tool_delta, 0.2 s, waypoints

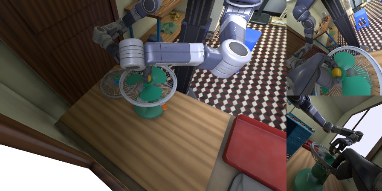R -106 458 505, 43 76 -49, 50 -65 -57, 0, tips 14 41 123, 18 54 125, 5 55 125, -10 43 56, -22 41 51. L -17 433 404, 0 100 0, -15 0 -99, 25, tips 16 -26 124, 24 -66 125, 6 -66 125, -10 -43 55, -22 -42 50. Base. Camera 686, -6 82 57, 100 8 0

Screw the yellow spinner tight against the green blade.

R499498503500500500500t504521491i502484492m501489494r500500500l500500500 L500500501499501479503t499502500i500497500m500497500r500500500l500500500 B500500500
